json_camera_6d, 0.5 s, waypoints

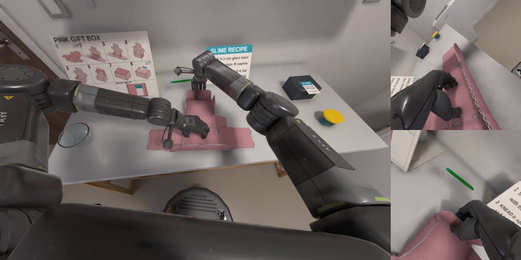R 3 -178 700, 1 73 68, -17 -67 72, 0, tips 16 41 124, 21 57 125, 4 54 126, -12 52 122, -28 51 109. L -2 31 579, 2 44 90, -99 12 -3, 54, tips 5 -16 123, 21 -84 125, 4 -87 125, -12 -88 121, -27 -90 109. Base. Head 6 54. Camera 1325, -1 -53 -85
{"right": {"position": [0.003, -0.178, 0.700], "rotation": [-0.986, 0.124, -0.115, -0.169, -0.671, 0.722], "gripper": 0.000, "thumb": [0.016, 0.041, 0.124], "index": [0.021, 0.057, 0.125], "middle": [0.004, 0.054, 0.126], "ring": [-0.012, 0.052, 0.122], "little": [-0.028, 0.051, 0.109]}, "left": {"position": [-0.002, 0.031, 0.579], "rotation": [0.119, 0.890, -0.440, -0.993, 0.118, -0.031], "gripper": 0.054, "thumb": [0.005, -0.016, 0.123], "index": [0.021, -0.084, 0.125], "middle": [0.004, -0.087, 0.125], "ring": [-0.012, -0.088, 0.121], "little": [-0.027, -0.090, 0.109]}, "base": [0.000, 0.000, 0.000], "head": [0.102, 0.937]}

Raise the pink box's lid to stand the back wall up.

{"right": {"position": [0.003, -0.173, 0.708], "rotation": [-0.985, 0.123, -0.118, -0.170, -0.667, 0.726], "gripper": 0.000, "thumb": [0.016, 0.045, 0.123], "index": [0.021, 0.054, 0.124], "middle": [0.004, 0.052, 0.125], "ring": [-0.012, 0.050, 0.121], "little": [-0.028, 0.052, 0.109]}, "left": {"position": [-0.006, 0.036, 0.595], "rotation": [0.125, 0.892, -0.435, -0.992, 0.110, -0.059], "gripper": 0.067, "thumb": [0.009, -0.007, 0.124], "index": [0.020, -0.093, 0.125], "middle": [0.004, -0.087, 0.125], "ring": [-0.012, -0.087, 0.121], "little": [-0.027, -0.090, 0.109]}, "base": [0.000, 0.000, 0.000], "head": [0.102, 0.937]}
